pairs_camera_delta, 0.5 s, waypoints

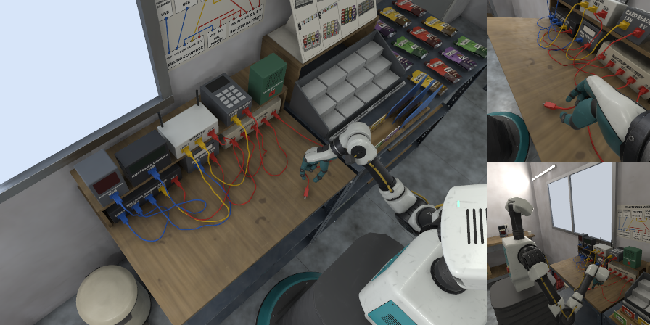R 230 53 1245, -13 78 61, -97 -23 9, 13, tips 15 27 124, 15 67 126, 6 43 74, -10 40 66, -22 39 60. Base. Camera 1967, 5 -50 -86

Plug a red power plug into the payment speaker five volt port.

position x=-8 y=+30 z=-4 grip=-1 thumb thumb_x=+0 thumb_y=+0 thumb_z=+0 index index_x=+0 index_y=+0 index_z=-1 middle middle_x=+0 middle_y=+0 middle_z=+0 ring ring_x=+0 ring_y=+0 ring_z=+0 little little_x=+0 little_y=+0 little_z=-1 | base forward=+0 left=+0 turn_left=+0.0
